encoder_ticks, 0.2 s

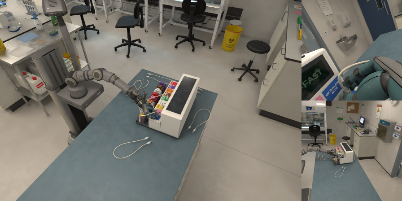R joints -21 65 -30 51 106 -20 7, 805 23 1008, 91 25 -31, 27 -96 0, 8, tips 13 26 105, 21 43 106, 6 51 105. Torso joints 526. Base. Camera 1160 -684 1977, -34 60 -72, 87 49 -1
1806,2786,1708,2625,3257,1823,2127,8,13,26,105,21,43,106,6,51,105,526,0,0,2048

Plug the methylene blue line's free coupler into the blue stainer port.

1805,2786,1707,2625,3256,1823,2128,0,15,48,97,17,34,102,5,41,101,526,0,0,2048
